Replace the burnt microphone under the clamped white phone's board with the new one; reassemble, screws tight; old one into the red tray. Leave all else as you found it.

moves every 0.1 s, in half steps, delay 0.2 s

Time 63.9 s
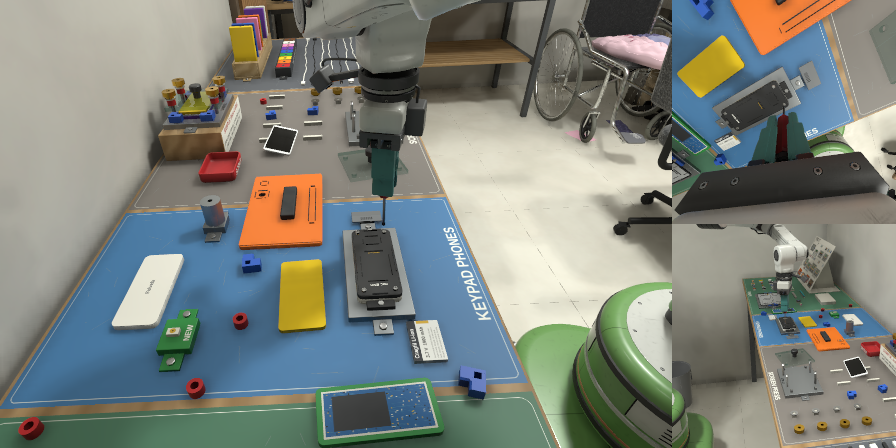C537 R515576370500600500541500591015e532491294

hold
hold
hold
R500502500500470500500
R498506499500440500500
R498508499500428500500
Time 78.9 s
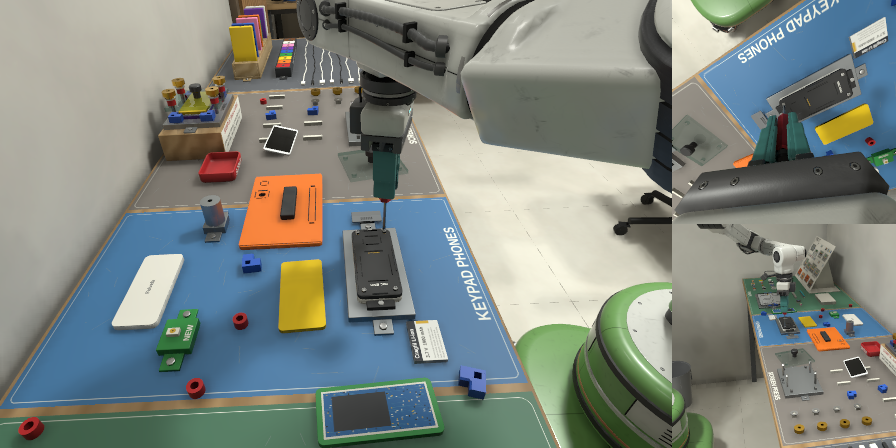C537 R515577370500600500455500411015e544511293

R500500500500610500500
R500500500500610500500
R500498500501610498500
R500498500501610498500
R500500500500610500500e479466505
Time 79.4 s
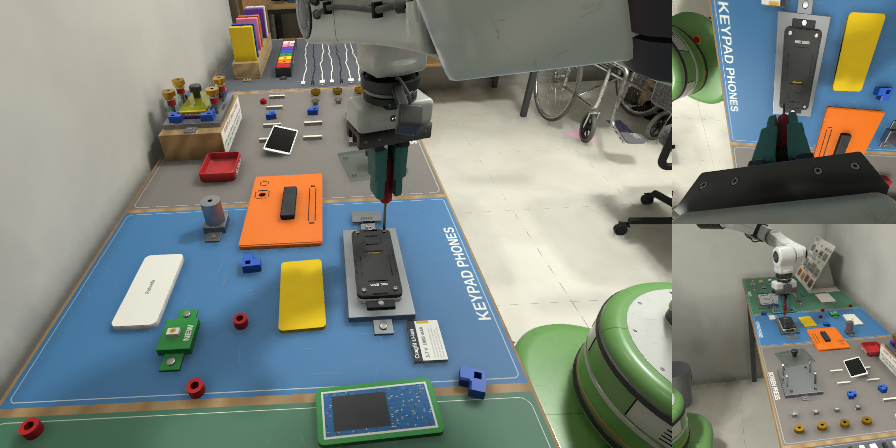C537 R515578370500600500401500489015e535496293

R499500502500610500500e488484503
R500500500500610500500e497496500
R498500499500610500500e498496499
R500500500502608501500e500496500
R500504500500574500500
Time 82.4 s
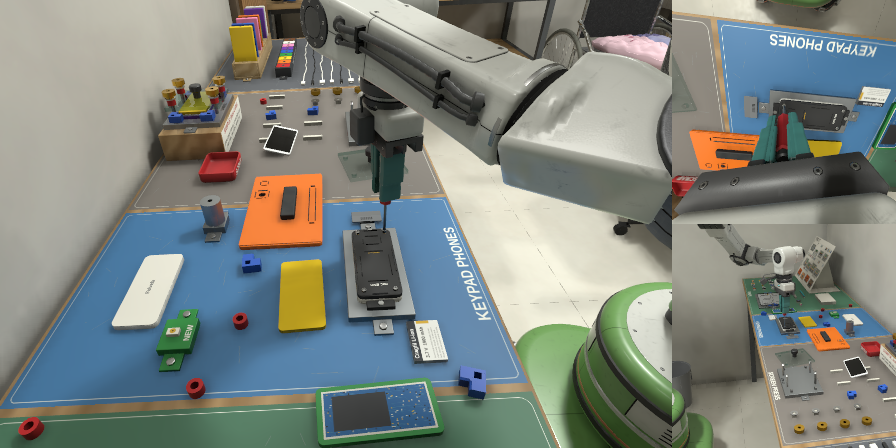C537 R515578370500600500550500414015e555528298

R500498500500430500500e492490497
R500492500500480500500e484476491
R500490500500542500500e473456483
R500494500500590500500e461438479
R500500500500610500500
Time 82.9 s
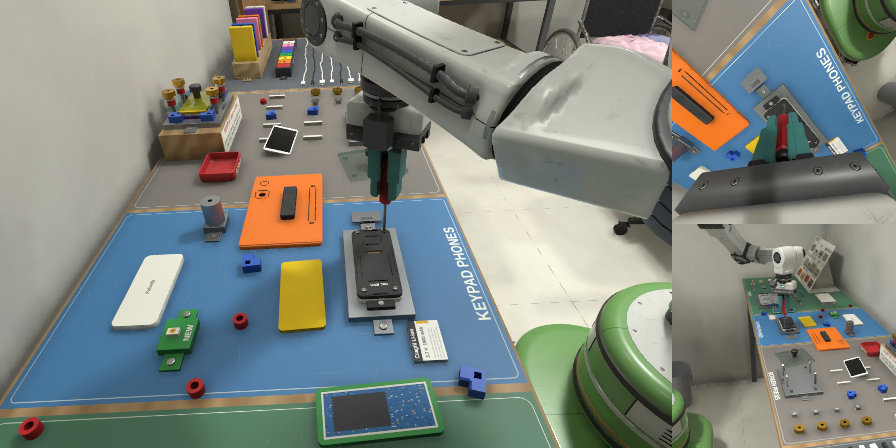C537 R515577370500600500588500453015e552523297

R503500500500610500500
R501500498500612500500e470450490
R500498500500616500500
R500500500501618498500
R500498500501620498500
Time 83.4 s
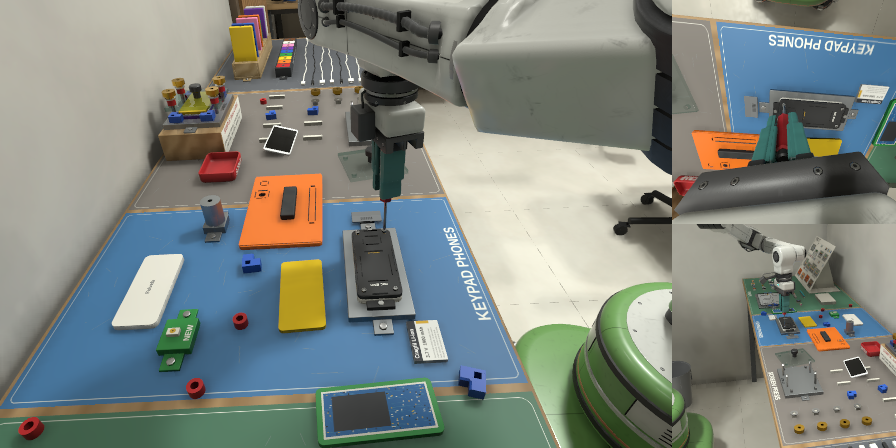C537 R515577370500600500510500400015e542508293

R500500500500620500500e459434502
R500500500500620500500
R498498499500616500500
R498498499500612500500e482470504
R500500500500610500500e497496500
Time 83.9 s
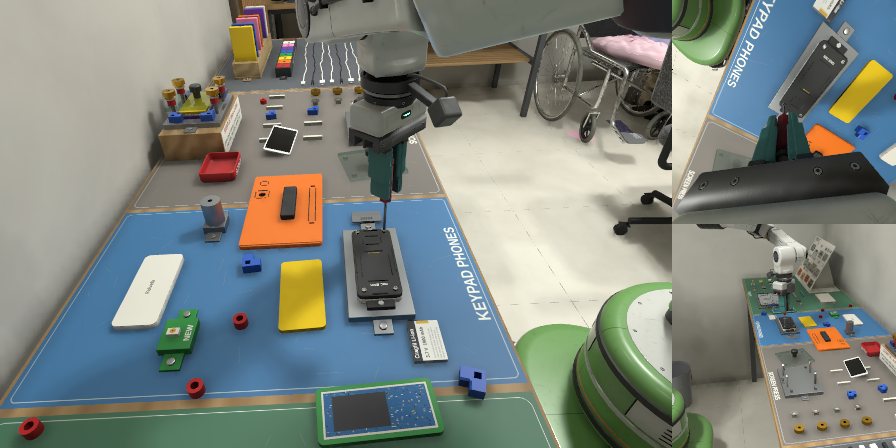C537 R515577370500600500417500445015e532491294

R500500500500608500500e499500502
R500500500500608500500e501500498
R500500500500608500500e500500500
R499500502502608501500e500498500
R499498502500610500500e502504497
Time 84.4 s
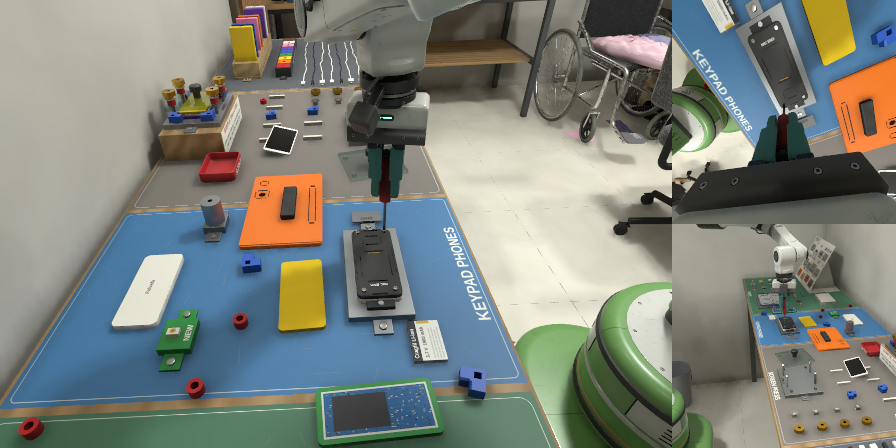C537 R515577370500600500408500539015e531490294

R500498500500610500500e500500500
R500500500500608500500e499500502
R500500500500608500500e502502497
R502500501500608500500e499500502
R502500501500610500500e496492499
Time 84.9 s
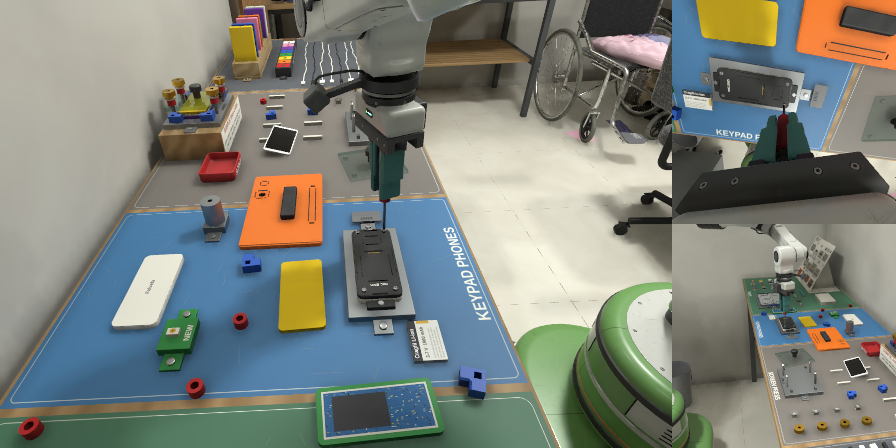C537 R514578370500600500481500598015e531491294

R500502500500582500500e502506501
R500508500500540500500e510520497
R500508500e510522500
hold
hold
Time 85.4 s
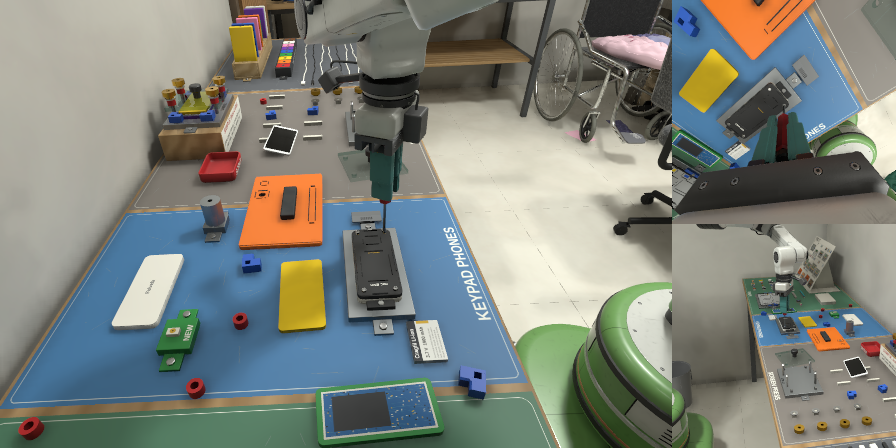C537 R514578370500600500546500589015e532493294

R500504500500492500500
R500504500500454500500
R500504500500414500500
R500504500500392500500
R500504500500386500500
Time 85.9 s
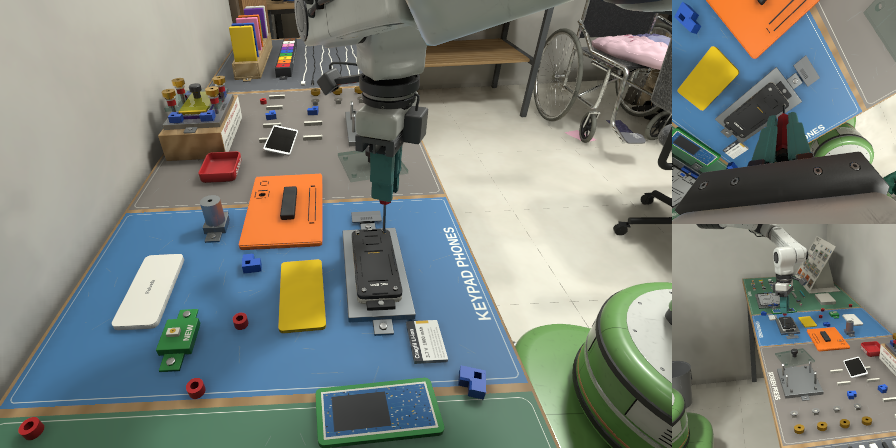C537 R514578370500600500527500596015e535497294

R500504500502386501500
R500504500502386501500
R500504500500386500500e548572508
R500504500500386500500
R500504500500386500500
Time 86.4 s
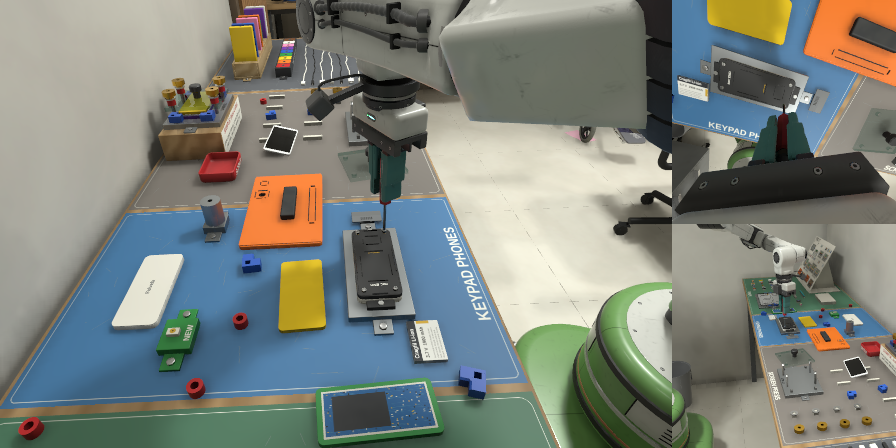C537 R514578370500600500434500575015e546514294

R500504500502384501500
R500504500502384501500e537554520
R500504500500386500500e516524509
R500504500500386500500e506510505
R502504501500386500500e509510504
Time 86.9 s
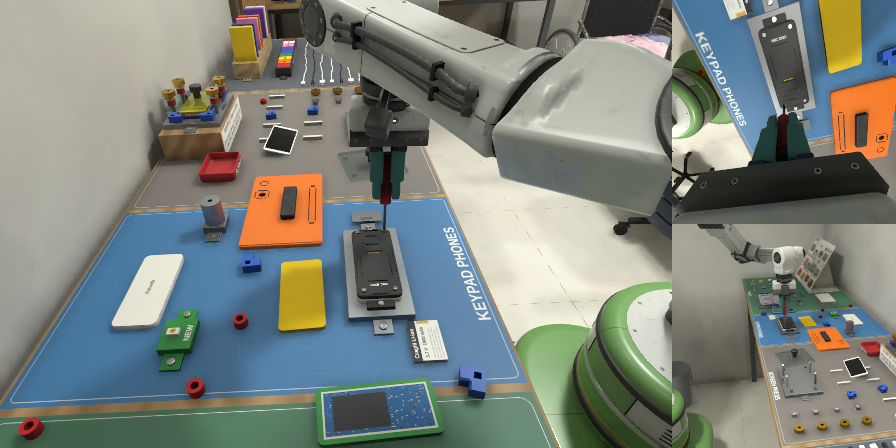C537 R515578370500600500401500483015e555527298

R502504501500386500500e506508502
R502504501500386500500e498498499
R500504500500386500500e500500500
R500504500500386500500e498498499
R500504500500386500500e502504501
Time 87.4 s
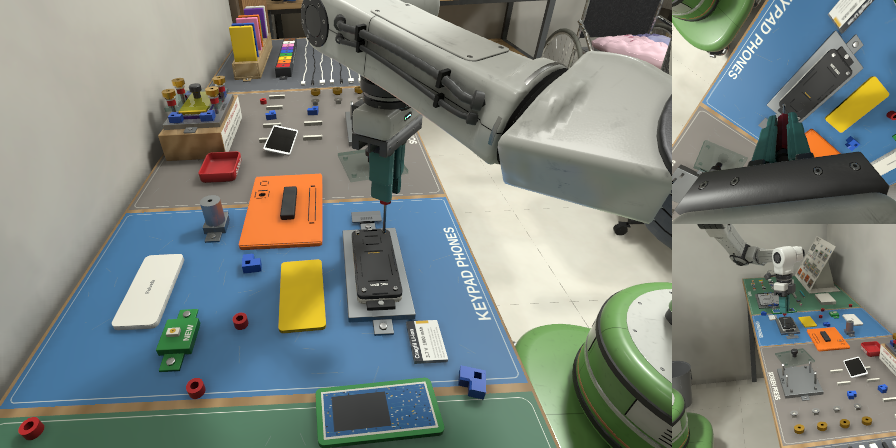C537 R515578370500600500461500408015e556528298

R500502500500394500500e503504502
R500500500500430500500
R500496500e497498500
R502490501500494500500e489488495
R500488500500506500500e483476490
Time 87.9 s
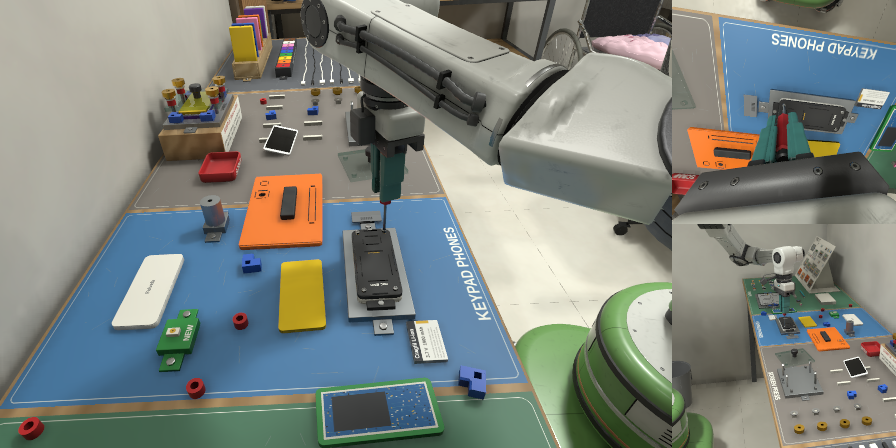C537 R515578370500600500540500408015e556529299

R500490497500544500500e476458482
R501494491500584500500e472438474
R502496484500604500500e475426469
R502498477500608500500
R500498470500610500500
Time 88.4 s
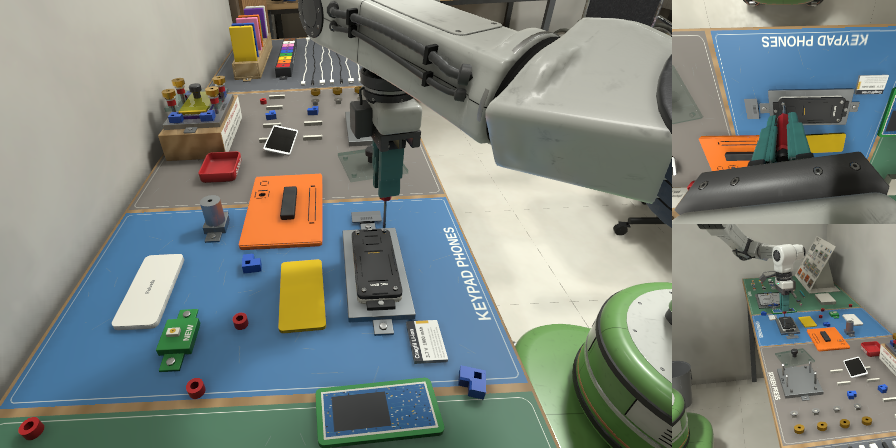C537 R515576369500600500501500400015e550516293

R500498466500610500500
R501498461500610500500
R502498457500608500500
R502498457500606500500e514440481
R502500457500602500500e527462483
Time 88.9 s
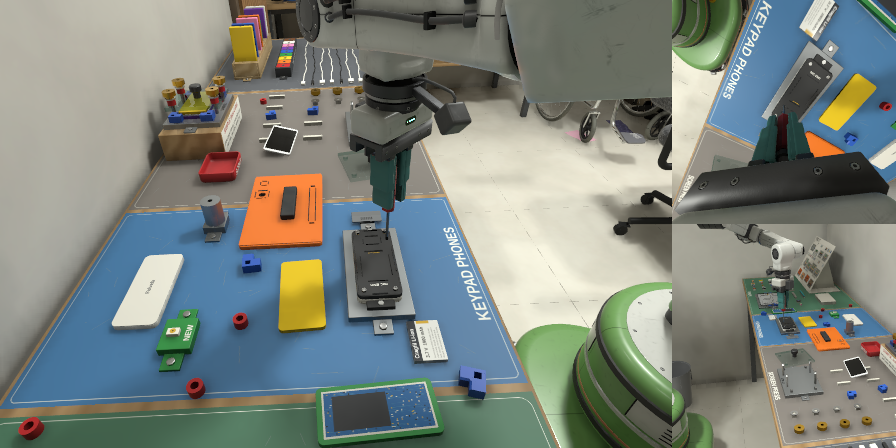C537 R515576360500600500417500444015e549496287

R501500458500600500500e541488485
R501498461500600500500e549506487
R502498464500600500500e548510488
R502500467500600500500e536500492
R501500468500600500500e533498492
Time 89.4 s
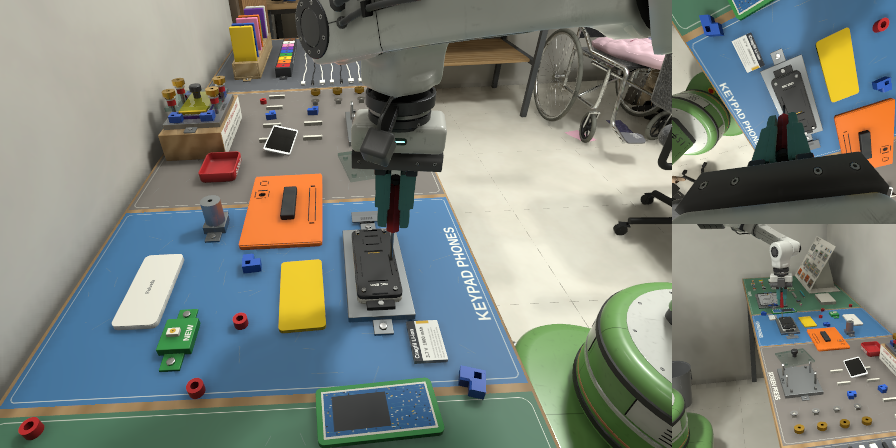C537 R515576349500600500405500532015e559492283

R501498471500602500500e529498494
R501498478500606500500e521496495
R501498486499608502500e518506499
R500500490500594500500e511504498
R501500496500554500500
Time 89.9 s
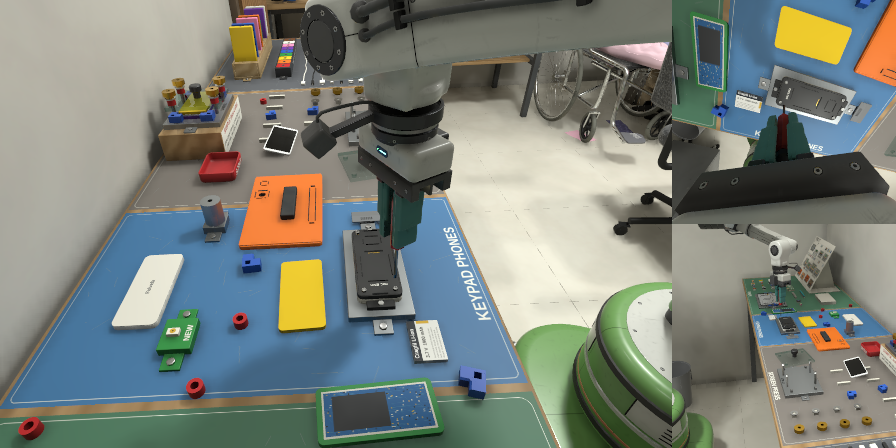C537 R515576342500600500468500595015e566492281

hold
hold
hold
hold
R500506500500494500500
R500512500500488500500
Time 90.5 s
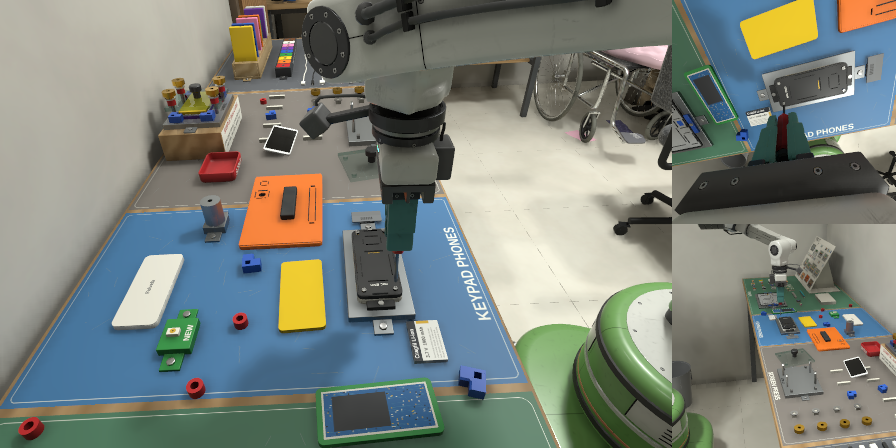C537 R516576341500600500501500600015e566492281

R500512500500490500500
R501508498
R501506498
R500504500
R499504502
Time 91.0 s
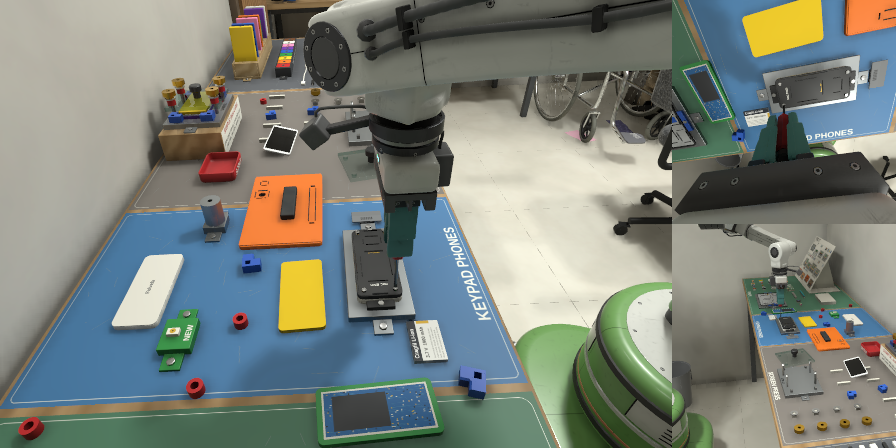C537 R516578341500600500495500600015e567494281

R500504500
hold
hold
R500502500500452500500
R500500500500402500500
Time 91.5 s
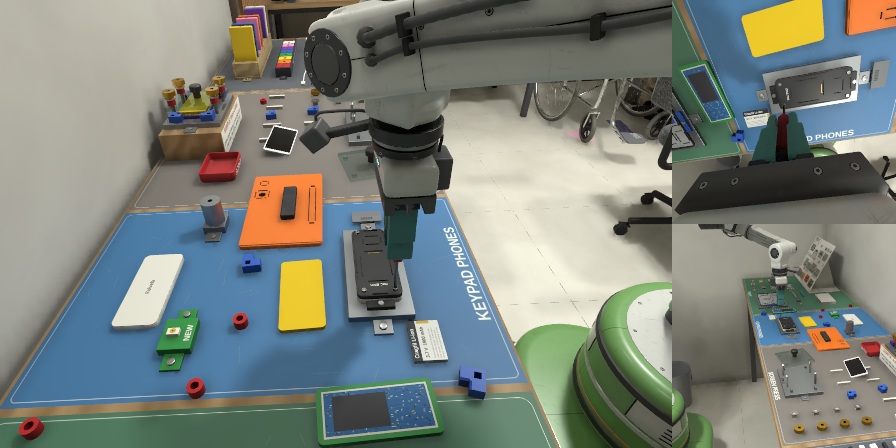C537 R515579341500600500495500600015e567494281

R500500500500380500500
R500502500500378500500
R500500500500378500500e537568520
R500500500500378500500
R500502500500378500500
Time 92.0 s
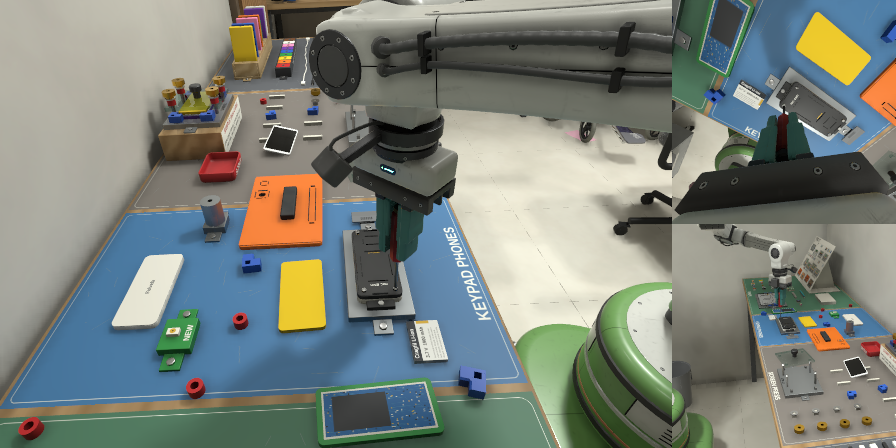C537 R516579341500600500414500551015e575509284

R500500500500378500500
R500500500500378500500e533574539
R502500501500378500500
R502500501499378502500
R500500500500378500500
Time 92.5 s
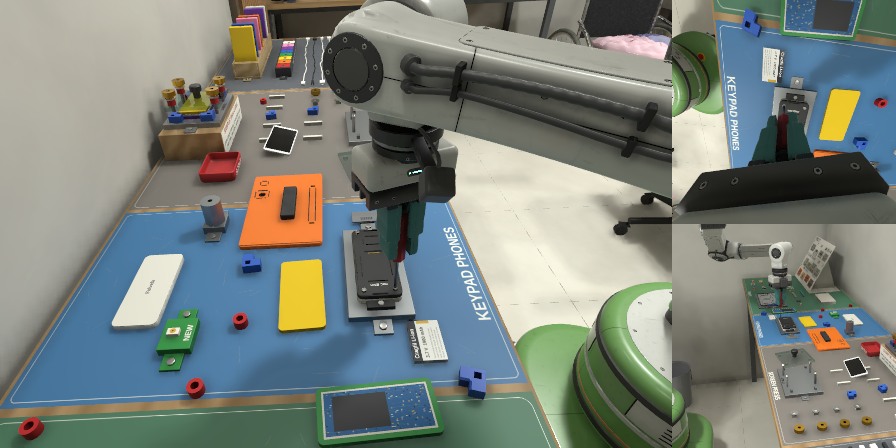C537 R516579341500600500416500446015e583527294

R500500500500380500500
R500500500500380500500
R500500500500378500500
R500500500500378500500e507558565
R499500502500378500500e502532538
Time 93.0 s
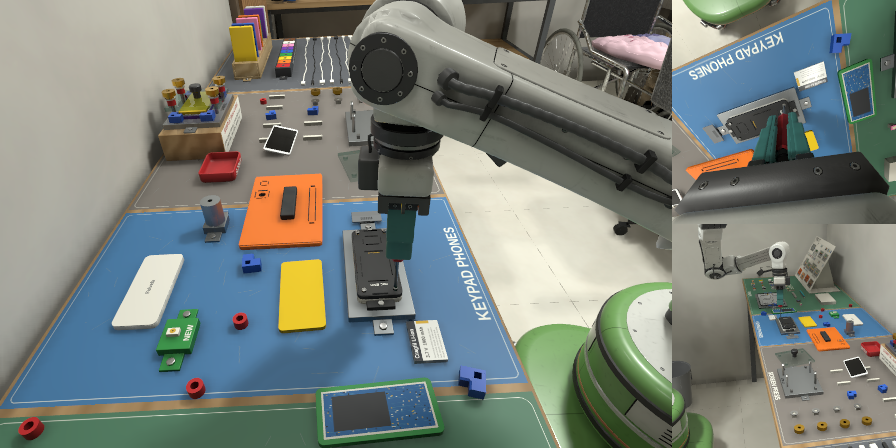C537 R516579341500600500510500400015e588545309

R499500502500380500500e501510513
R499500502500380500500e500500500
R500500500500378500500e501500498
R500500500500378500500e501500498
R500500500500386500500e500498497
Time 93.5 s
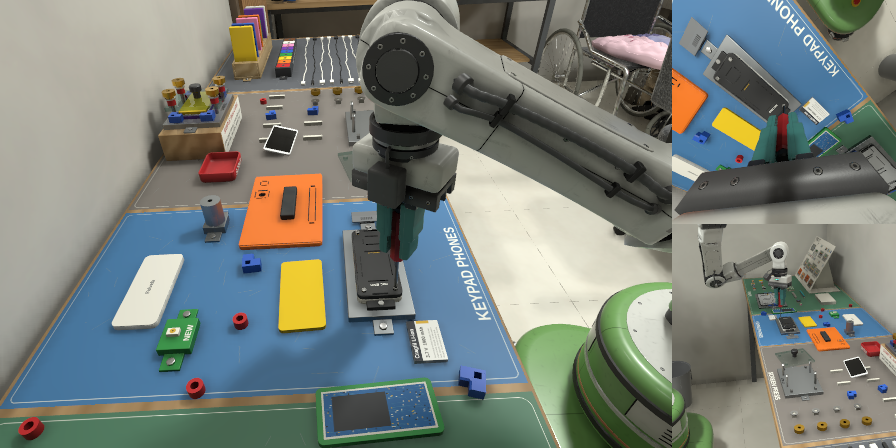C537 R516579341500600500593500463015e588549314

R499494502500428500500e497492490
R500490500499480502500
R500490500499544502500e492466460
R502496501500592500500e489444437
R502498501501614498500
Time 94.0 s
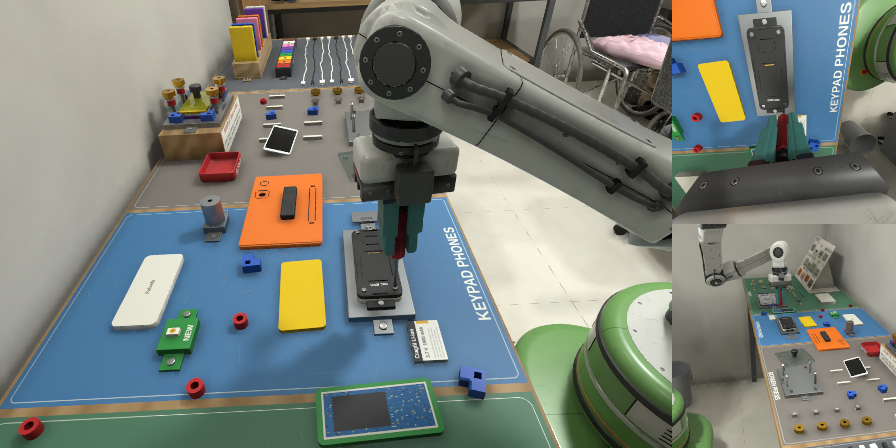C537 R516577341500600500600500504015e588546310

R500500500500618500500
R501500498500620500500
R501500498500620500500
R500498500501618498500
R500498500501618498500
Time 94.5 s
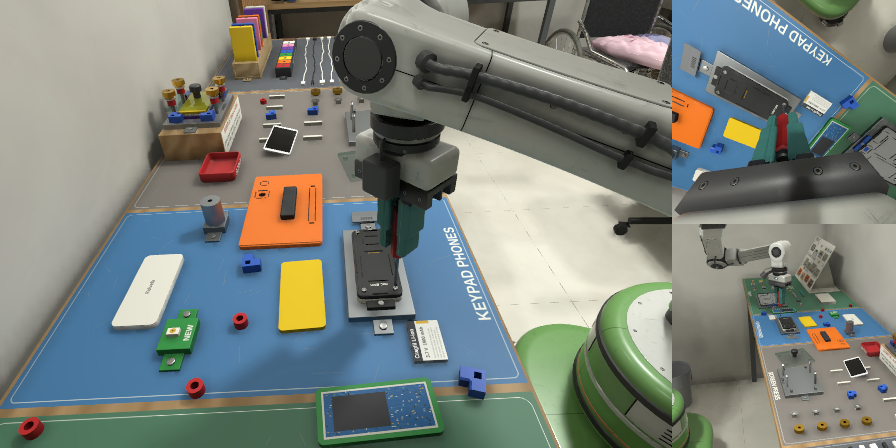C537 R516577341500600500552500414015e583528294

R500500500500620500500e473428463
R501500498502620501500
R500498500500620500500
R500498500500620500500
R500500500500620500500
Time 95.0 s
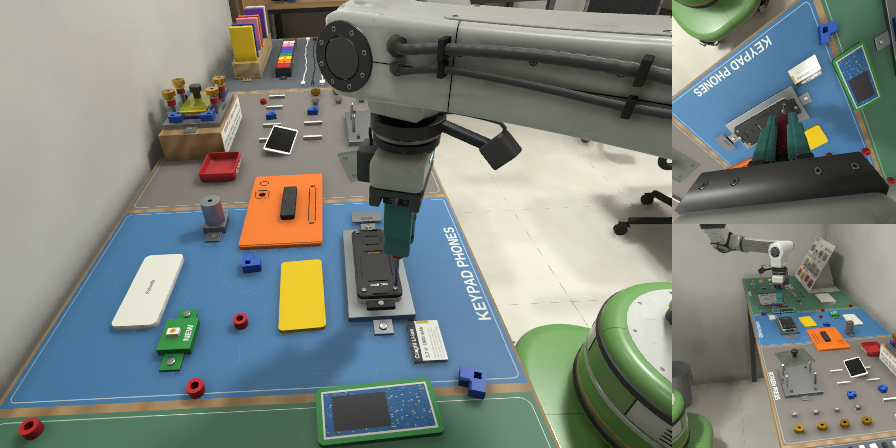C537 R516577341500600500449500414015e576510285

R498500499500620500500
R498500499500620500500
R500498500500618500500
R500498500500614500500e481466496
R499498502500612500500e490482497
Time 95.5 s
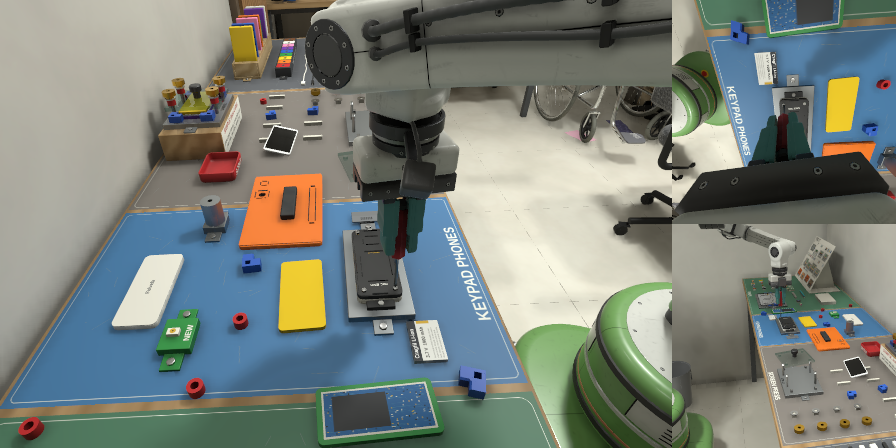C537 R516578341500600500400500505015e567494281

R500500500501610498500e497498500
R500500500500608500500e501498498
R500500500500608500500e503504500
R502500501500608500500e498496499
R502502501500588500500e496498502
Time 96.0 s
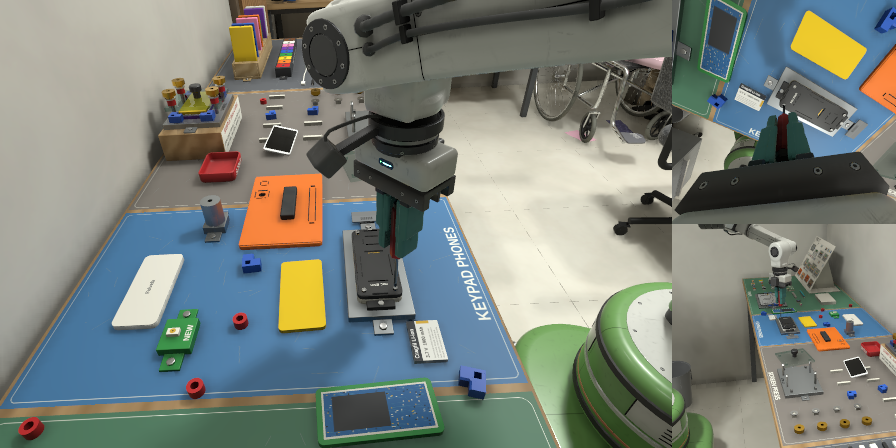C537 R515578341500600500449500586015e566492281

R500506500500548500500e504510501
R500508500
hold
R500500500500500500500
hold
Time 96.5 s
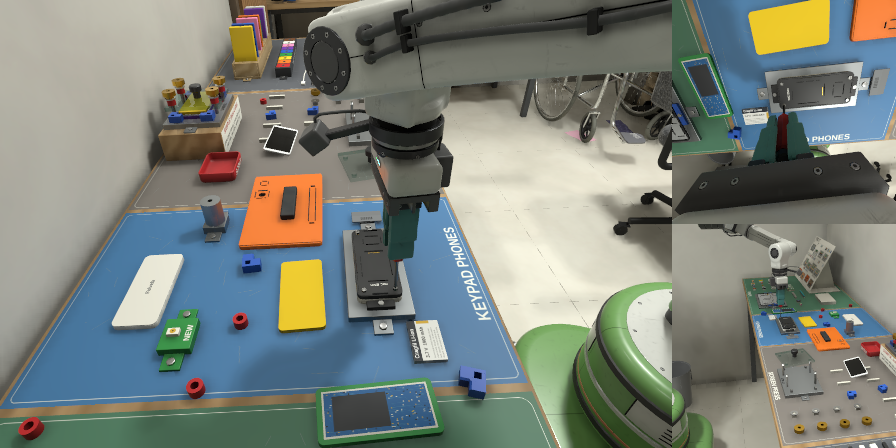C537 R516579341500600500488500599015e566494281

hold
R500500500500452500500e518528503
R500500500500402500500
R500500500500380500500
R500502500500378500500
R500500500500378500500
R500500500500378500500e537570524
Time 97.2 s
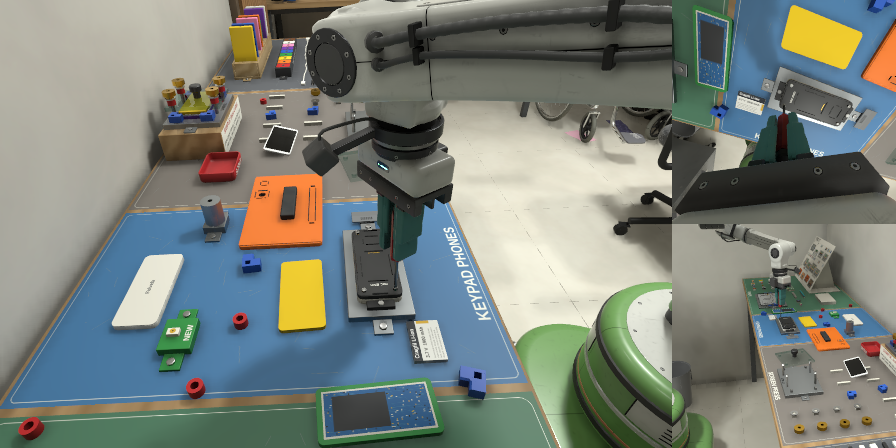C537 R515579341500600500429500571015e573505283

R500502500500378500500
R502500501500378500500
R502500501500380500500
R500500500500380500500
R500500500500378500500
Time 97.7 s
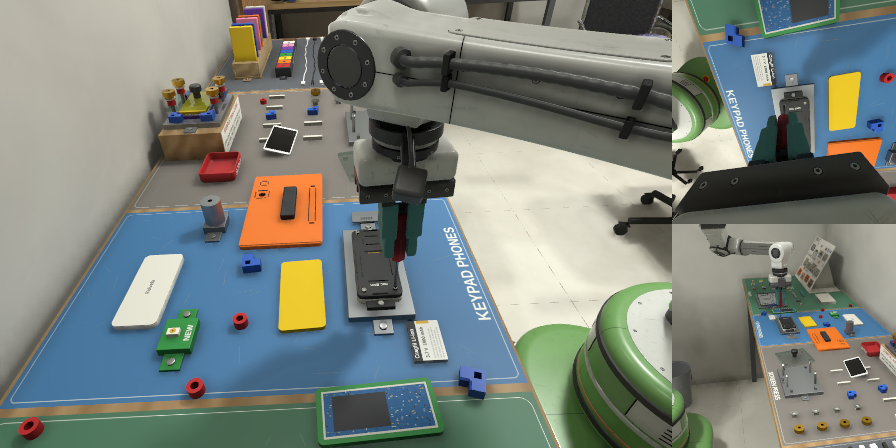C537 R516579341500600500405500469015e582523291

R500500500500378500500e524576555
R502500501500378500500
R499502502500378500500
R499502502498380499500
R499500502500380500500e508556563
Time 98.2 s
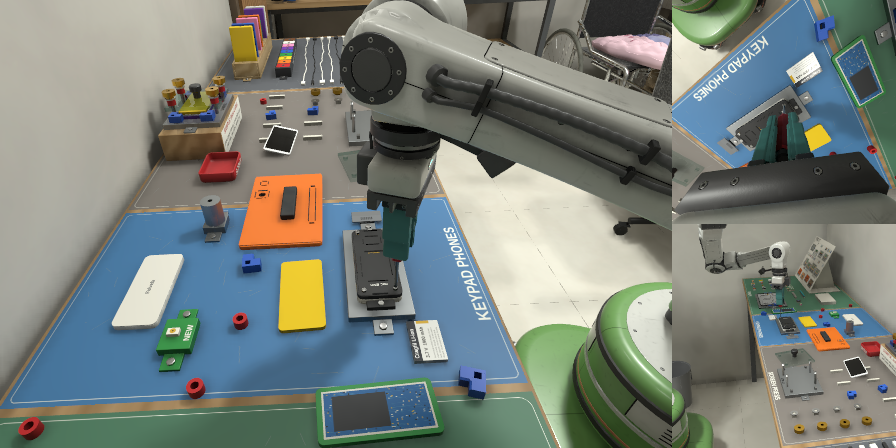C537 R516579341500600500485500401015e588542305

R500500500500378500500e509532539
R500500500500378500500e503510512
R500500500500380500500e500500500
R499500502500380500500e500498497
R499500502500378500500e501498498
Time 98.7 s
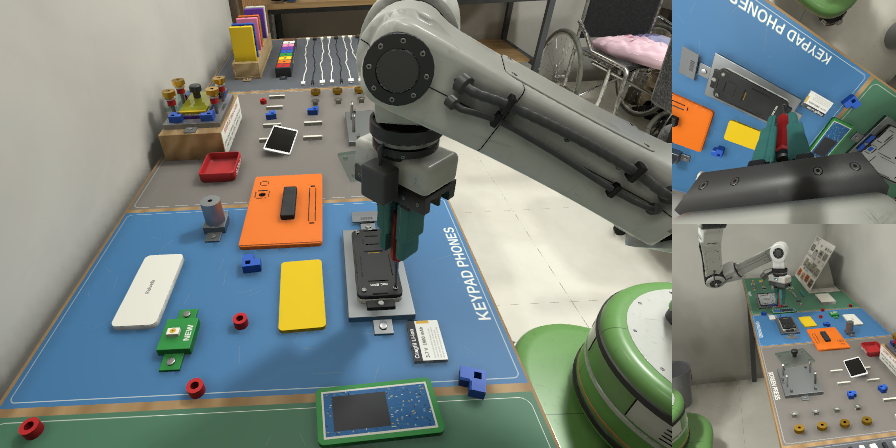C537 R516579341500600500581500442015e588549314

R499500502500386500500e500498497
R500494500500426500500e499494492
R500490500500480500500
R500490500499544502500e492466460
R500496500499592502500e489444437
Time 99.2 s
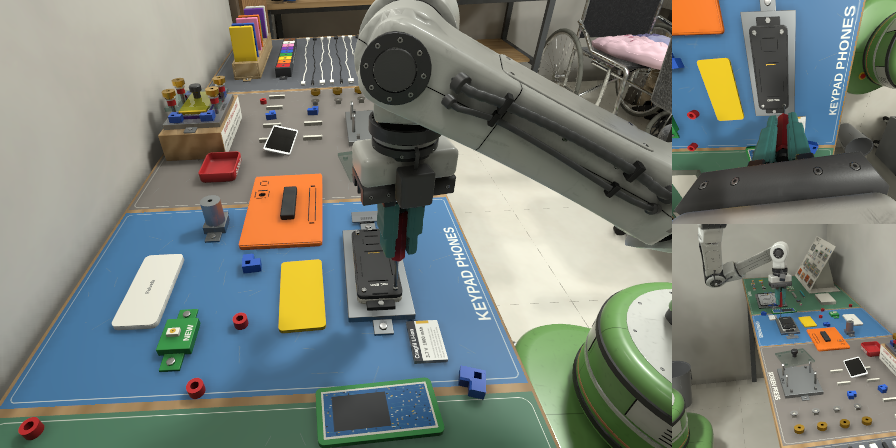C537 R516578341500600500597500524015e588548312

R503498500500616500500
R502500501501620498500
R500500500501618498500
R500500500500618500500
R501498498500620500500
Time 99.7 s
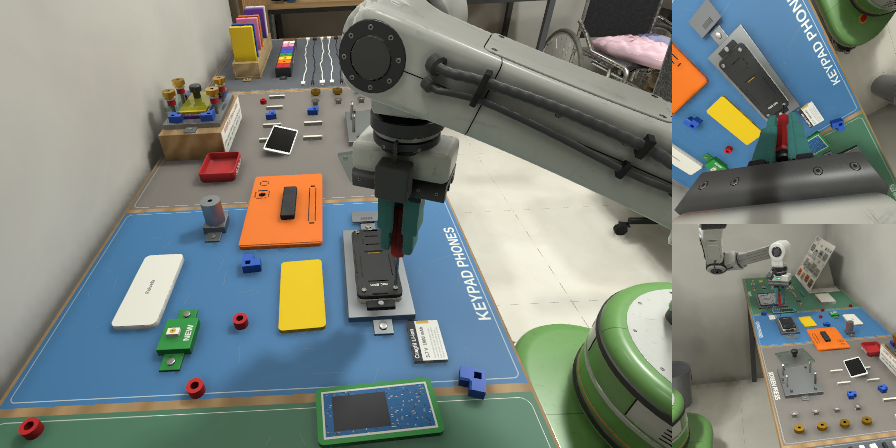C537 R516577341500600500581500441015e584532297

R501498498500620500500e475426457
R500500500501620498500
R500500500500620500500
R500498500502618501500
R500498500502618501500
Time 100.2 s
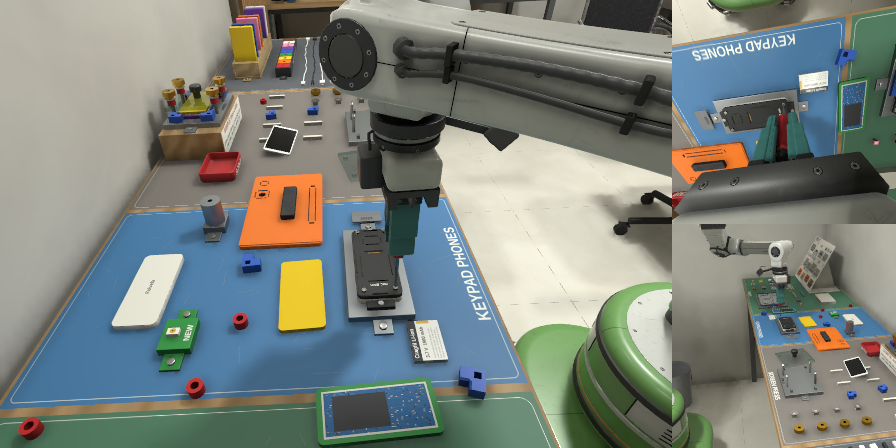C537 R516577341500600500486500401015e577513286

R500500500500620500500
R500500500500620500500
R498500499500620500500
R500498500500618500500
R500498500500616500500e478462496
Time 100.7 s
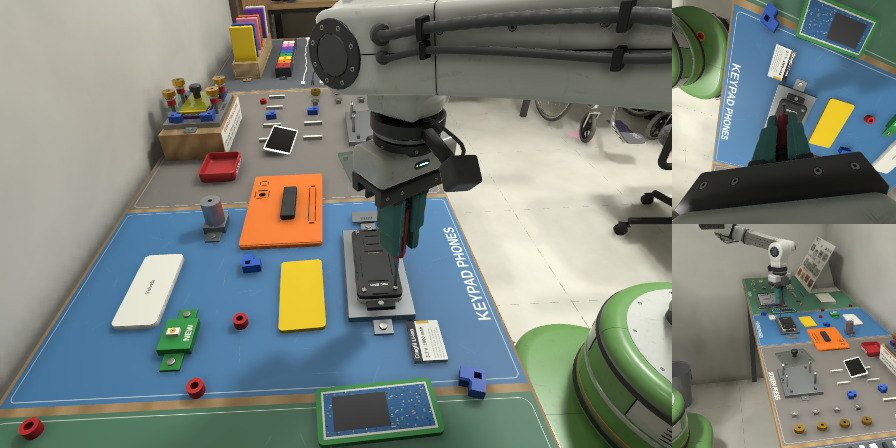C537 R516577341500600500406500465015e569498282

R500498500500612500500e487476498
R500500500500608500500e498496499
R500500500500608500500e499502502
R500500500500608500500e502506501
R500500500500610500500e494494501
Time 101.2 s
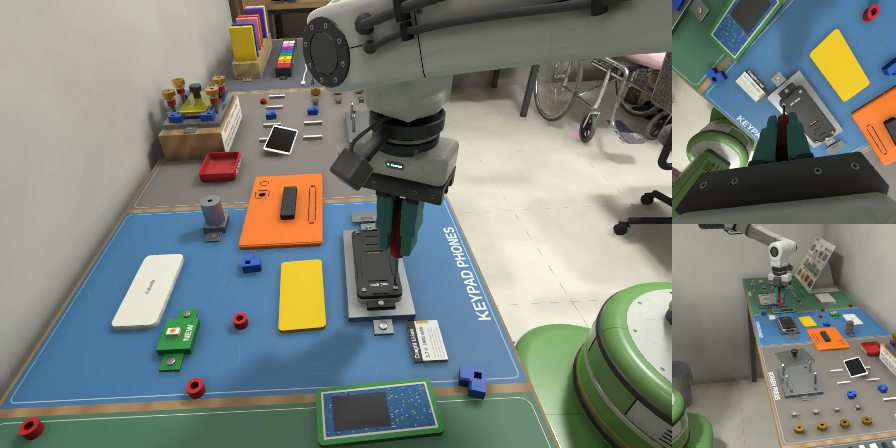C537 R516577341500600500421500562015e566492281

R500502500500590500500e497498500
R500506500500548500500e504510501
R500508500
R500504500
R500502500500500500500
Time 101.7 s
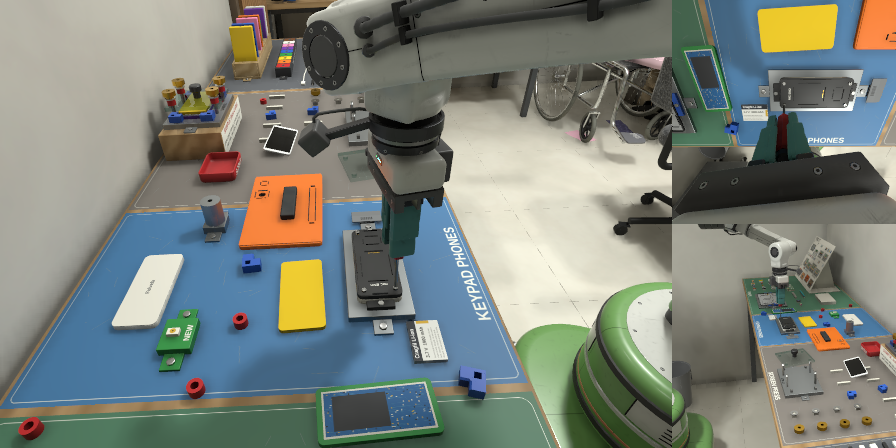C537 R515578341500600500480500598015e566494281

hold
hold
R500500500500450500500e519532504
R500500500500402500500
R500500500500380500500
R500502500500378500500
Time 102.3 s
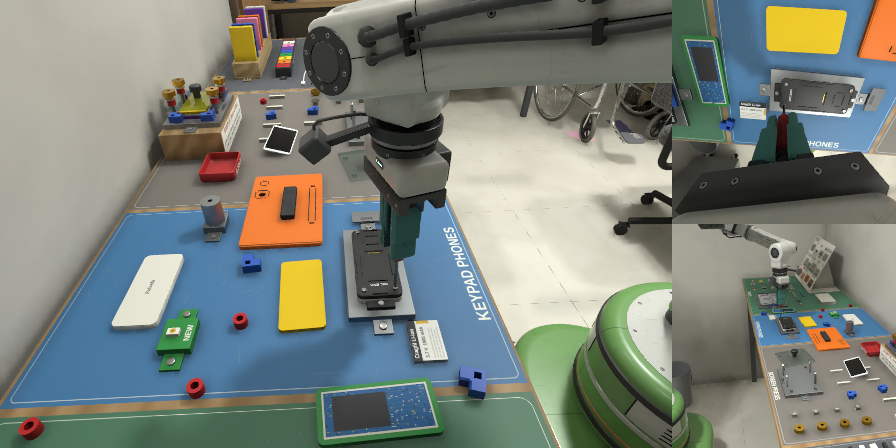C537 R515579341500600500449500586015e569499282

R500500500500378500500
R502500501499378502500
R502502501500378500500
R500500500500378500500e532572534
R500500500500380500500
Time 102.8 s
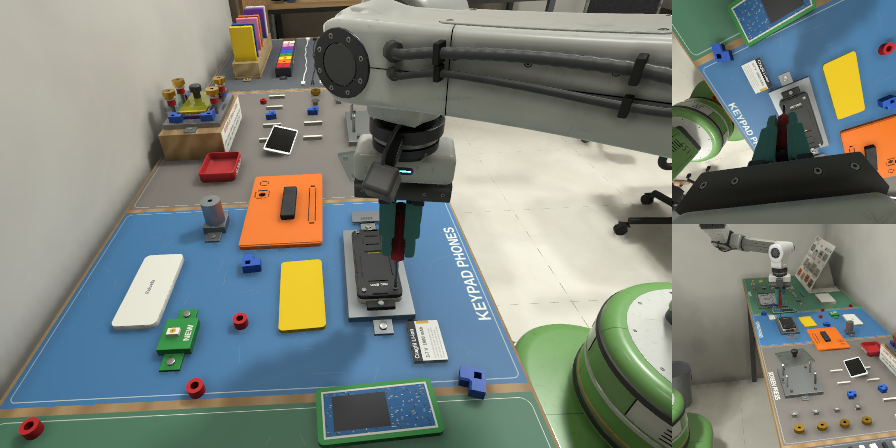C537 R516579341500600500400500494015e578515287

R500502500500378500500
R500500500500378500500
R500500500500378500500
R502500501500380500500
R500500500500380500500
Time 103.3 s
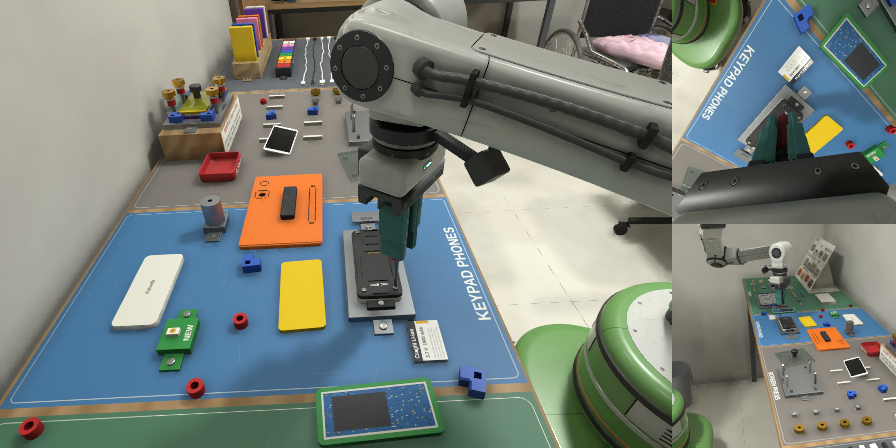C537 R516578341500600500460500408015e585534298

R499500502500378500500e513574574
R499500502500378500500e509560566
R502500501500378500500e506532536
R500500500500380500500e502508511
R499500502500380500500e500500500
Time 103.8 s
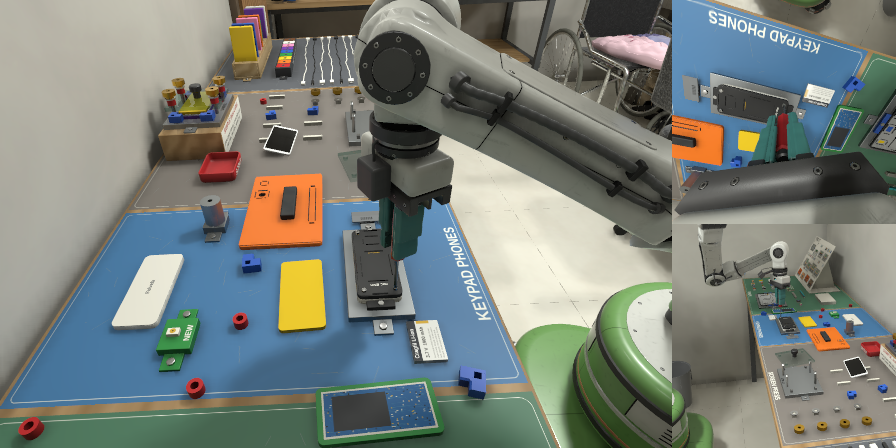C537 R516578341500600500564500423015e589549313

R499500502500378500500e497498498
R499500502500378500500e500500497
R500500500500386500500e501498498
R500494500500428500500e498494493
R500490500500480500500e496486482
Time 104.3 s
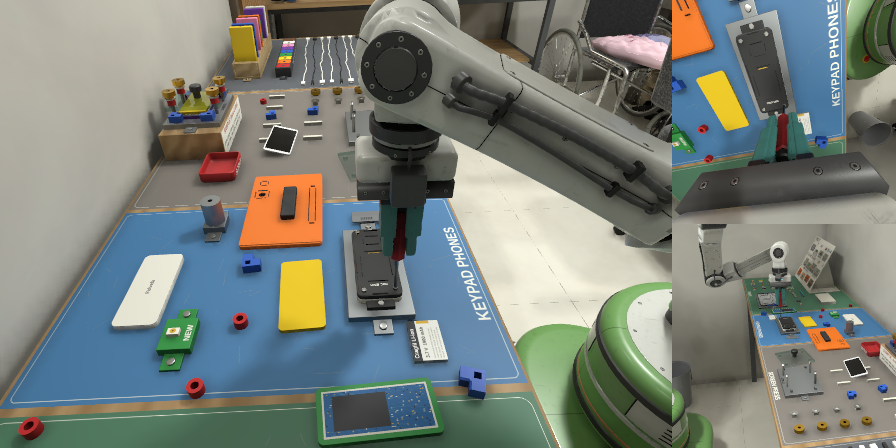C537 R516578341500600500598500520015e588549313

R500490500500544500500e492466460
R500496500500592500500e490444439
R500500500500614500500
R500500500500618500500
R503498500500620500500
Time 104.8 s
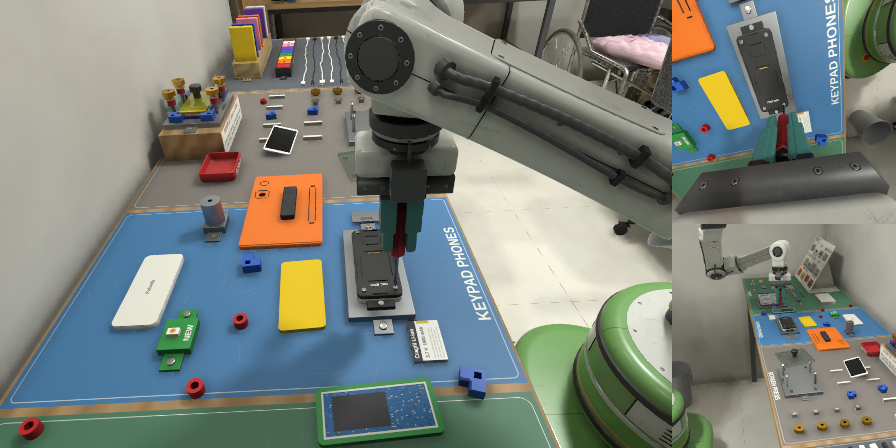C537 R516577341500600500597500478015e586538302

R503498500500620500500
R500500500503620500500
R500500500501618498500e474428458
R500500500500618500500
R500498500500620500500
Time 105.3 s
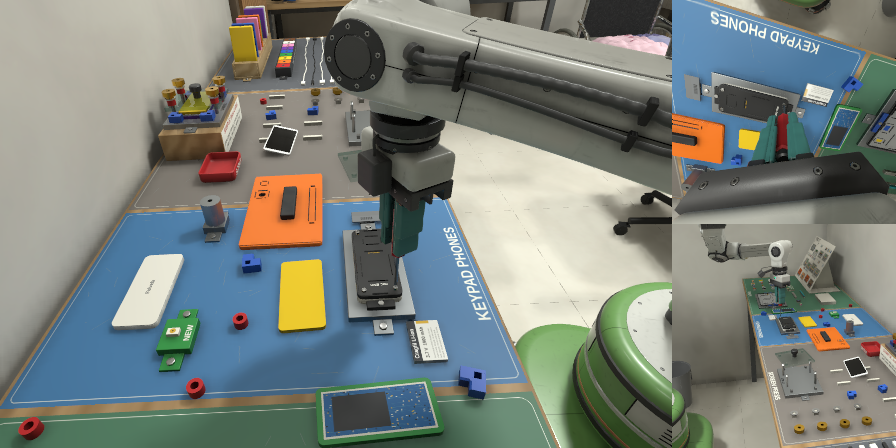C537 R516577341500600500526500403015e580520290

R500498500500620500500
R500498500500620500500
R501500498500620500500
R498500499501620498500
R498500499500620500500
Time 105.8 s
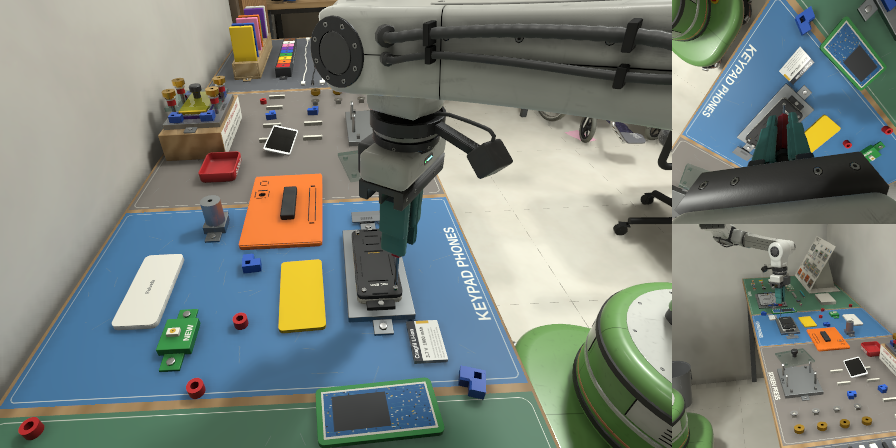C537 R516577341500600499427500432015e572503283

R500498500500618500500
R500498500502614501500e481462496
R499500502501612498500e488480496
R500500500500610500500e500500500
R500498500500608500500e500500500
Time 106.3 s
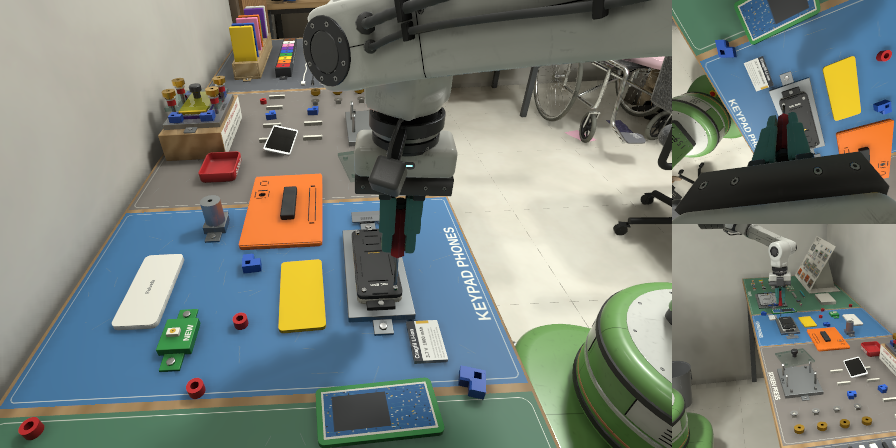C537 R516577341500600500404500530015e566492281

R500500500500608500500e503504500
R500500500500608500500e497496500
R500502500500588500500e500500500
R500506500500548500500e504510501
R502508501
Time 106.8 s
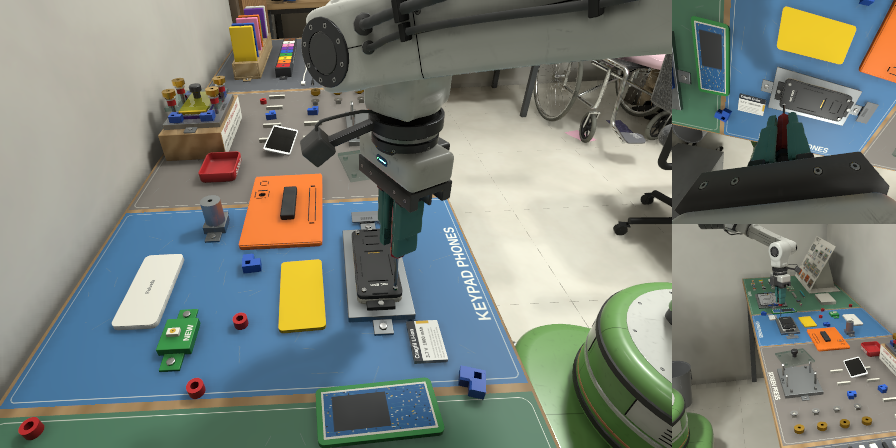C537 R515577341500600500466500594015e565492281

R500504500500502500500
R500502500
hold
hold
R500500500500452500500e522530501
R500500500500402500500
